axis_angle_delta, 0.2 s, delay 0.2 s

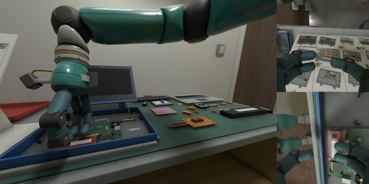R 370 57 42, -30 0 -95, 95 0 -30, 36, tips 0 -25 130, 12 28 133, -12 28 133. L 371 342 248, 0 1 -100, 1 100 1, 24, tips 0 22 129, 12 -20 131, -12 -20 130. Base. Camera 188 -24 163, 95 -25 -18, -25 -97 0

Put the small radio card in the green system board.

right position: 0.0 0.0 0.9; rotation: 0.24 0.97 -0.03 0.3; gripper: 3.2; thumb: 0.0 0.0 0.0; index: 0.0 -0.4 -0.2; middle: 0.0 -0.4 -0.3
left position: 0.0 0.0 0.0; gripper: 2.4; thumb: 0.0 0.1 0.0; index: 0.0 0.0 0.0; middle: 0.0 0.0 0.0
base: 0.0 0.0 0.0
